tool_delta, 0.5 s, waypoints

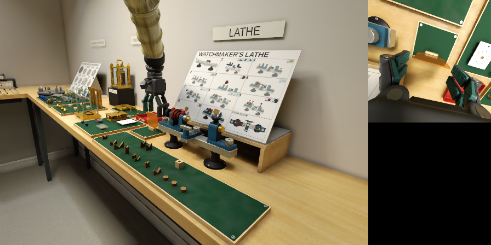R -120 226 895, 0 100 0, -69 0 73, 94. Base. Camera 305, 1 29 96, 100 -3 0

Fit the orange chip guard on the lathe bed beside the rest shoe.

R500500508500500498500 B500500500
